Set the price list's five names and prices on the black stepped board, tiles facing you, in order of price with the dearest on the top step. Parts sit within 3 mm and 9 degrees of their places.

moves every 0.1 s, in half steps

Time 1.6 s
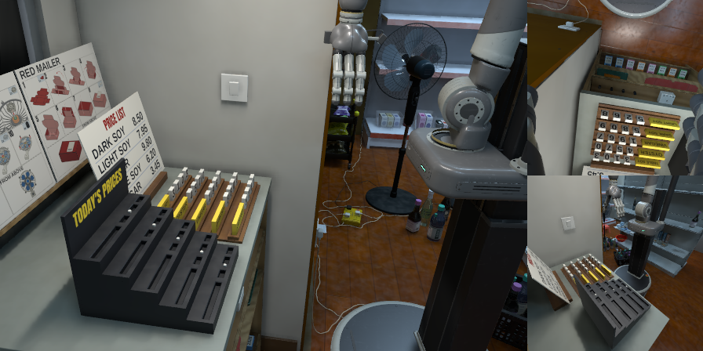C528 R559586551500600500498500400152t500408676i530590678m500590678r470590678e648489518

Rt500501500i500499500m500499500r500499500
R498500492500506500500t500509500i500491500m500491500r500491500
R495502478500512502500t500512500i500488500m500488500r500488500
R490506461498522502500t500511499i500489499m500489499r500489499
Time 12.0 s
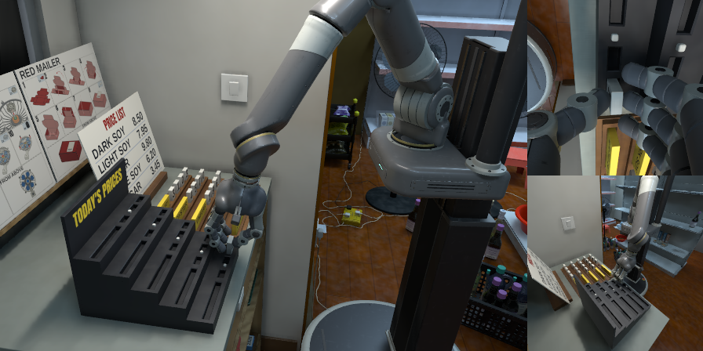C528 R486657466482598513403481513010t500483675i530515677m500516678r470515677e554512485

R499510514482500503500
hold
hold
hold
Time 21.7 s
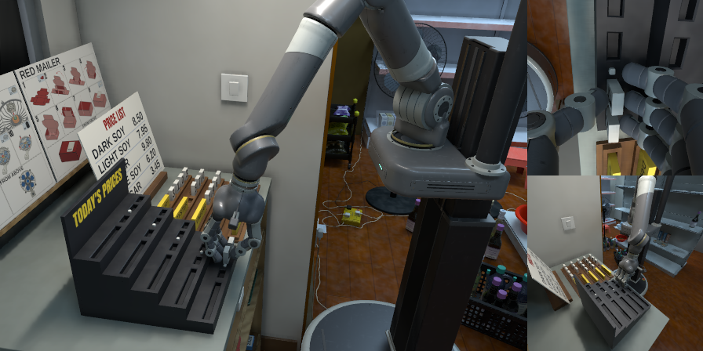C528 R485659458480598503403480516015t500481676i530516677m500519678r470516678e551513486

Rt500499500
R500498500t500499500
R500490500t500499500i500502500r500501500
R500478504i500501501
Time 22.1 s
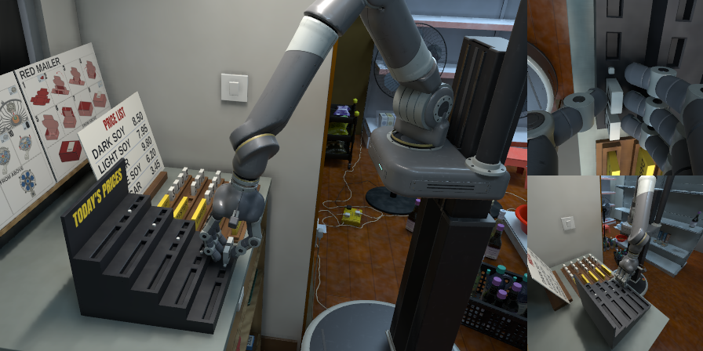C528 R485657458480598503403480515016t500480676i530518677m500519678r470518678e552513487

R495470520i500501501
R488466537
R477468555
R468472568500500498500
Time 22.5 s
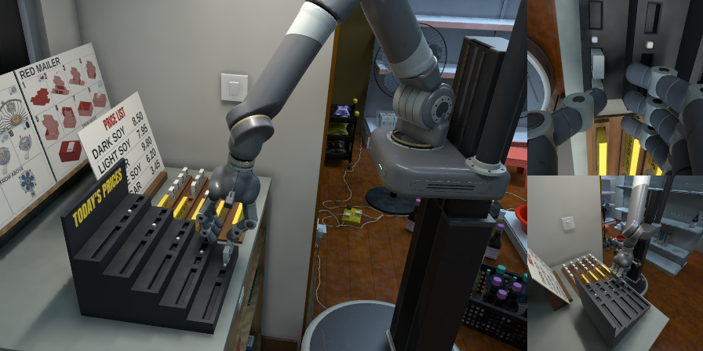C528 R481650468480598503403480516016t500479676i530519678m500519678r470518678e554509493

R458476580
R451480586
R447486589
R443490591500500498500
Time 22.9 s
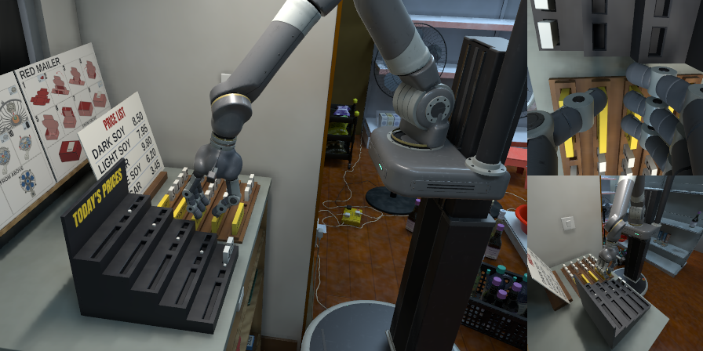C528 R470646487481598503403481515016t500479676i530519678m500519678r470518678e550508504

R441496593
R439502591
R439504589500500500500
R439506589
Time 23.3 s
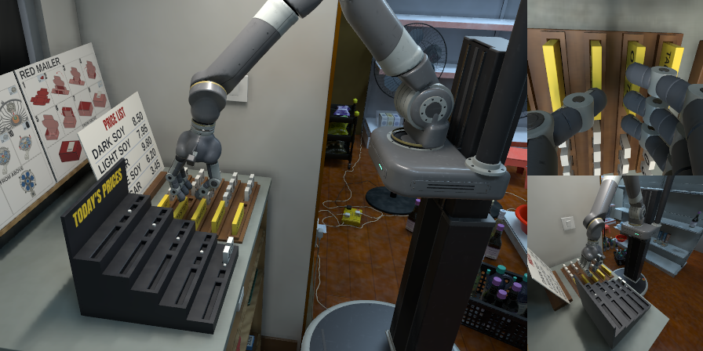C528 R456647507483598503403482515016t500479676i530519678m500519678r470518678e543512515

R439508587500500500500e463530554
R441512585e465534554
R446514579500500500500e468536544
R452516570e470536536
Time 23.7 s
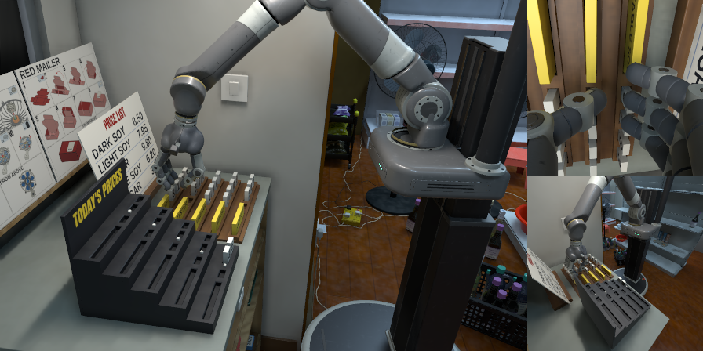C528 R445649524483599503403483515016t500479676i530519678m500519678r470518678e534520526

R459516560e474534531
R467518546e479530523
R483520525e485520511
R496520506e492512502
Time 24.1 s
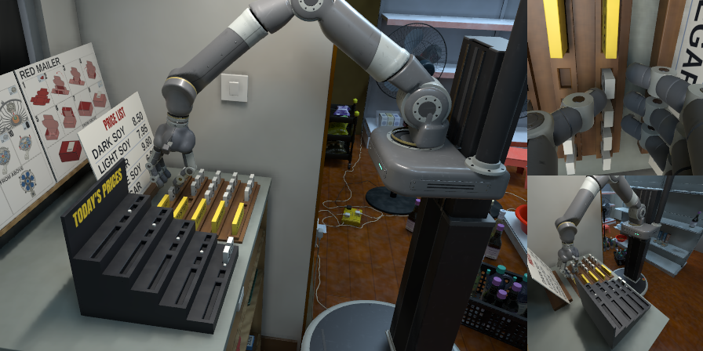C528 R438654534483599502403483515016t500479676i530519678m500519678r470518678e529527532

Re498504500
R502504498
hold
hold
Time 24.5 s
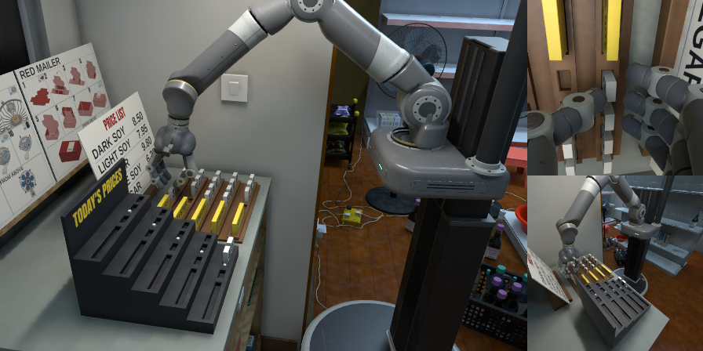C528 R438655534483599503403483515016t500479676i530519678m500519678r470518678e529528532

R500514500500498500500
R500530500
R500532500
R500522500
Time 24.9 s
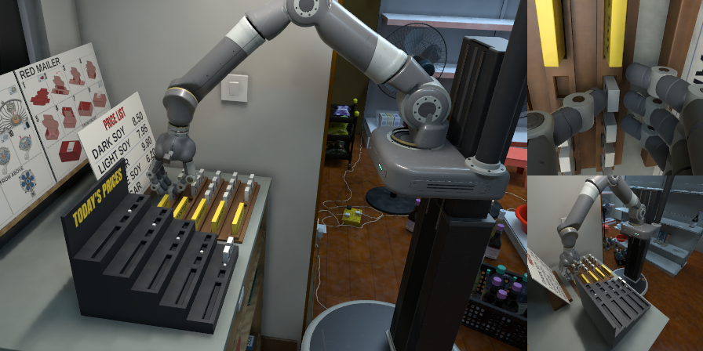C528 R438660533483599503402483514016t500479676i530519678m500519678r470518678e527530532

R502512500
hold
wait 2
Rt500504500i500495500m500495500r500496500
hold
